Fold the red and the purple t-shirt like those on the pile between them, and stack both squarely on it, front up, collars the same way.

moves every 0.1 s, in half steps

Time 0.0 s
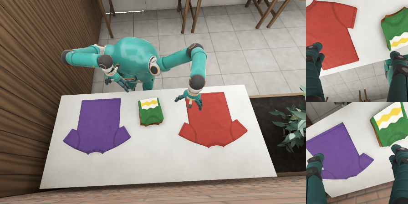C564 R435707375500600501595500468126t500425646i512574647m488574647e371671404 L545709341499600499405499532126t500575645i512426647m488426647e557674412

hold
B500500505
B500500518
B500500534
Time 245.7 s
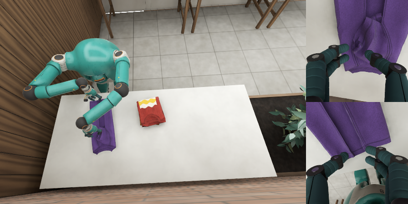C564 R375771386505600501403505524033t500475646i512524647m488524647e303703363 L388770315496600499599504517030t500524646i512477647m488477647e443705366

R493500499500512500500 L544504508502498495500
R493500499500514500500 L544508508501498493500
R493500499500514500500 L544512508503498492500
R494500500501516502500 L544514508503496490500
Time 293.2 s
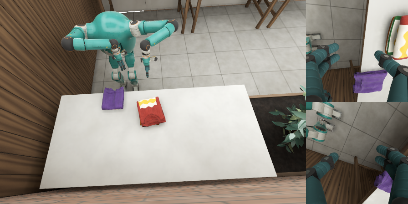C564 R419766464500600495551496414073t500454645i512545646m488544647e350687449 L481750433501598479505479402069t500544646i512458647m488457646e530699500

hold
hold
R476500484499484503500 L485506495496500500500
R455500469495470504500 L473510492492500501500
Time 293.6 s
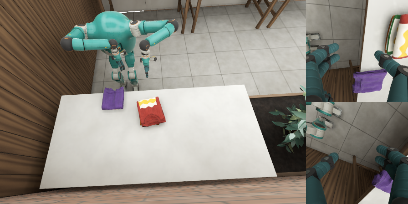C564 R415766462500600494558495419073t500454645i512545646m488544647e348687449 L479751433501597477505477403069t500544646i512458647m488457646e530699500

R445500464493464505500 L467512492491500499500
R446500463494464507500 L467512492491500499500
R449502465496464506500 L467514492491502499500
R452502466496464506500i500499500 L468514491492502501500
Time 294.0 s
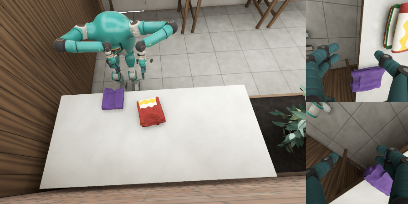C564 R404766454499600490578495438073t500454645i512545646m488544647e336689448 L472754430502596471504470405069t500544646i512458647m488457646e529699496

R453502469494464507500 L469514493492500501500
R455502469494464507500e457502506 L470512495491500499500
R458502470494464507500e458500508 L468512496491500499500
R459500469494466507500t500501500i500499500m500499500 L470514495491500499500
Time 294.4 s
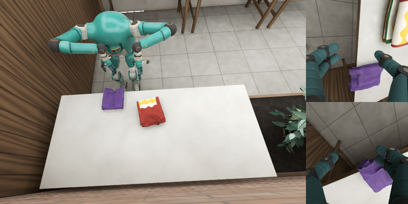C564 R395767448498599486591496458073t500454645i512545646m488544647e326690449 L466756429502594465504465406069t500544646i512458647m488457646e527699492

R461502473496466506500 L470514495492502501500
R463502474496464506500 L469514498492502501500
R466502475496464506500 L470514499491500499500
R471502475496466506500 L471512499491500499500e488494481
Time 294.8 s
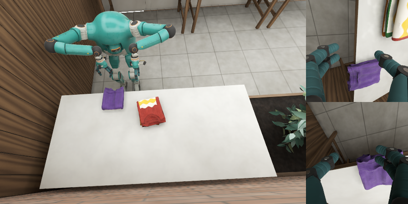C564 R387767442499598482599499487072t500455645i512544646m488544647e317692451 L458759428502591458503458409069t500544646i512458647m488457646e524700487

R483502485497480503500 L482508499494500500500e490486491
Le494480502
Le494476507
R500500500498500501500 Le494476507
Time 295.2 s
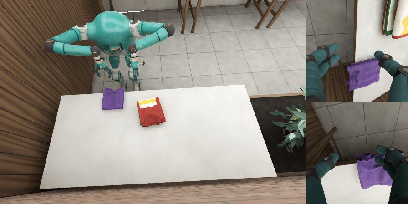C564 R385767441499598481600500493072t500455645i512544646m488544647e314693451 L457760428502590456504456410069t500544646i512458647m488457646e522696486

R499500498498498501500 L498500501e493478505
R491500493499488503500 L490504502496500500500e492486497
R481502484497474503500 L477510503491500499500e487494484
R477504479495466504500 L470514501489500500500
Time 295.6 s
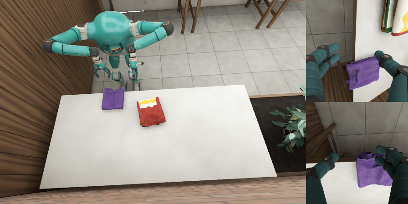C564 R383768438500598479600502507072t500455645i512544646m488544647e312693452 L454761428502588452504452412069t500544646i512458647m488457646e520693485

R478504479496464506500 L470514501487500501500
R483502479491466510500 L470514501485500500500
R485502480486468512500 L471514503487500499500
R486504482482468514500 L470514501487500501500
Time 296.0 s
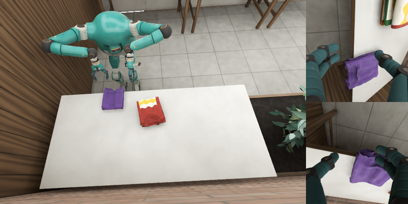C564 R379768434500596473595509529072t500455645i512544646m488544647e308695453 L448764428503583444503444417069t500544646i512458647m488457646e516694479

R486504482482468514500 L470514501487500501500
R486504482483470516500e497494503 L473514502487500499500
R487504484483470516500e497494503 L473514502487500499500e468498468
R490504487486474512500e497498503 L476514503489500500500e467492472
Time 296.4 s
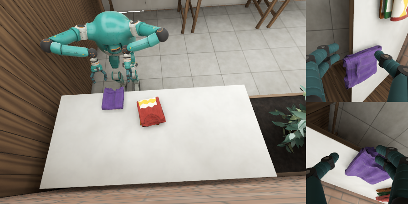C564 R376769430497591459583525550072t500455645i512544646m488544647e307694454 L441767428503576435503435424069t500544646i512458647m488457646e510695472

R494504490489480509500 L477512503491502499500e465482477
R494504491490482508500 L477512503492502501500e440440485
R494504491489482509500 L478512505492502501500e399390496
R493504494489480509500 L481512506493500499500e350364509
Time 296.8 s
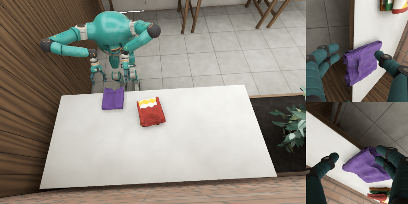C564 R375770428498587451573535559072t500455645i512544646m488544647e306694454 L437769428501571430502430429069t500544646i512457647m488457646e496682468

R493504494489478509500 L484512504492498497500e319376517
R495506493487476510500 L486514503488496498500e310414521
R496508495484472513500 L480516504487496499500e328462513
R499510498482474514500 L474518506487498499500e361498502
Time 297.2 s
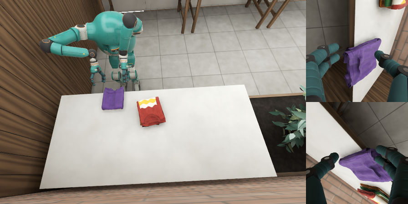C564 R374771426502581442557547568072t500455645i512544646m488544647e305695455 L432772429503563423502423437069t500544646i512457647m488457646e457663471

R503508501480480515500 L473518507485498500500e400522489
R509512505478484515500 L473520507485498500500e441542472
R513514506478486515500 L474520506485500500500e472552462
R515512505479488513500 L478516505485500500500e479552463
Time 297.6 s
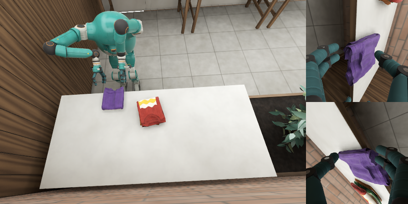C564 R376774427501572430542563565072t500455645i512544646m488544647e311697451 L426775430504554416502416446069t500544646i512457647m488457646e442671466

R516512507483490511500e555490482 L484516504487500499500
R519512510486488508500e597430500 L487514505487500501500
R519512510485488510500e645390517 L488514507487500501500
R516512507482488514500e661412525 L490516506487500499500
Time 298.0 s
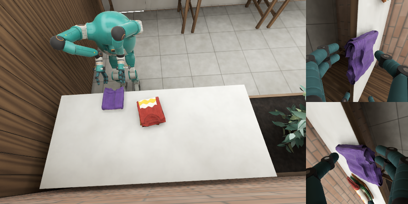C564 R379776428502562422531574560072t500455645i512544646m488544647e331685450 L423778431504545411502411455069t500544646i512457647m488457646e435680462

R515516505480488515500e638466515 L489520505487500499500
R513518506480488515500e591518496 L488520503485500500500
R514518507480488515500e562544483 L488522503485500500500
R515518509481492512500 L491522504485500500500
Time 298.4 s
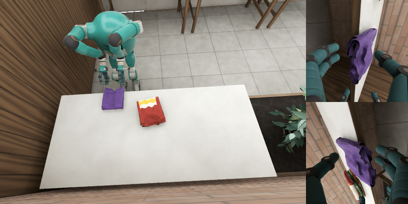C564 R381779429503550413517585549072t500455645i512544646m488544647e354685451 L421782431504535406501406465069t500544646i512457647m488457646e427691459

R515518509481494512500 L493522505485500500500
R514518507481496512500 L496522506485500500500
R514518507480496510500 L497516503489500500500
R512520508481494512500
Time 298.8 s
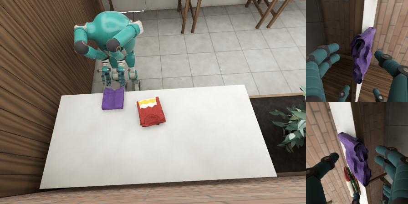C564 R384783430503537407508593537072t500455645i512544646m488544647e367696449 L420786432503526404501403474069t500544646i512457647m488457646e421702458

R512520508481494512500
R512520508481496512500
R509516507486498508500
hold
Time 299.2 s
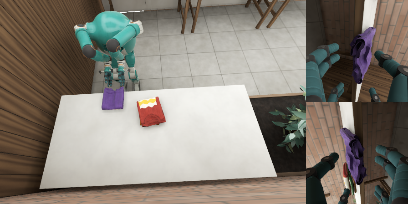C564 R387786431504526403499597526072t500455645i512544646m488544647e377707450 L420786432504526404501403474069t500544646i512457647m488457646e421702458

hold
hold
R500498485t500503500i500498500m500498500 L501500487m500501500
R501496470500498500500t500508500i500494500m500494500 L503498471t500499500i500501500
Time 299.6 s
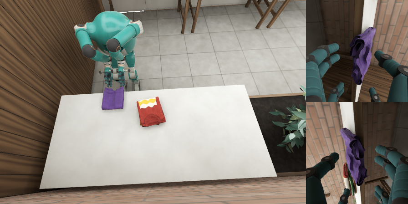C564 R387786429504526403500597526069t500457645i512543646m488543647e376707450 L420786430503526404501403474069t500544646i512458647m488457646e421702458

R498496464t500503500i500497500m500497500 L505498464
R499498466t500508499i500493499m500493499 L505498465
R500498468t500498500i500501500m500501500 L504496468t500495500i500504500m500504500
R500496468t500498500i500501500m500501500 L505496470t500498500i500502500m500502500
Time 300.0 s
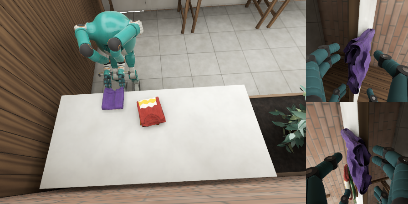C564 R386785422504526404500597526061t500461645i512539646m488539646e373703449 L421785423504526404501403474064t500541646i512460647m488459646e424699457

R499496470499500503500 L504498473t500494499i500505500m500505500
R500498474t500499500i500500501 L503498475t500499500i500501500m500501500
R499498477500500500500 L504498477t500501500e517496495
R500498478t500501500i500499500m500499500 L504498479t500502500e519498494
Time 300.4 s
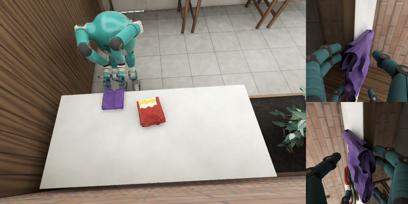C564 R386785416504526403499597526063t500459645i512540647m488540646e371701449 L422785417504526404501404474061t500540645i512461647m488461646e427697456

R500498483t500505500i500497499m500497500 L501498482t500501500e520498492
R499498487t500501500i500500499m500499500 L500496485t500499500i500501500m500501500e519498492
R499498492t500506500i500496500m500495500 L501498491e519502492
R500502496t500499500i500500501m500499500 L500502496e517506493
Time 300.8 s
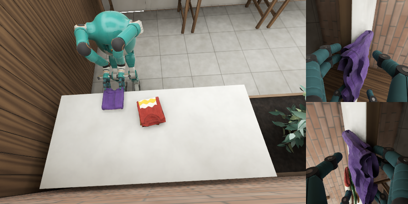C564 R386785413504526403499597526057t500463645i512537646m488537646e370700449 L422785415504526404501404474060t500539645i512462647m488462646e432697455

R500498496
Ri500501500m500501500
Rm500501500 L500498500
Rt500501500m500500501 Lt500497500i500502500m500503500
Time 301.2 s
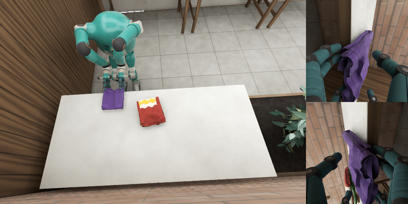C564 R386784413504526403499597526059t500461645i512538647m488538646e369699449 L422784415504526404501404474060t500539645i512462647m488462646e433697454

Rt500505500i500496500m500496500 Lt500495500i500504500e509504496
Rt500502500i500498500m500498500 Lt500498500i500502500
Rt500507499i500494499m500495499 Lt500494499i500505499m500505499e511506495
Rt500499500i500499500m500499500 Lt500501500i500500499m500501500
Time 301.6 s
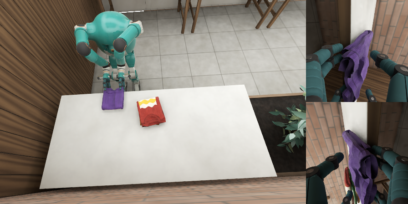C564 R386784413504526403499597526051t500466645i512534646m488534646e369699449 L422784415504526404501403474051t500534645i512466646m488466646e435698453

Rt500502500i500498500m500498500 Lt500498500i500501500m500501500
Rt500499500 L500500500t500500501i500501501m500501501e511504495
Rt500501500 Lt500499500i500501500m500501500e519508492
Rt500507499i500495499m500495499 Lt500493499i500505500m500506500e520506492
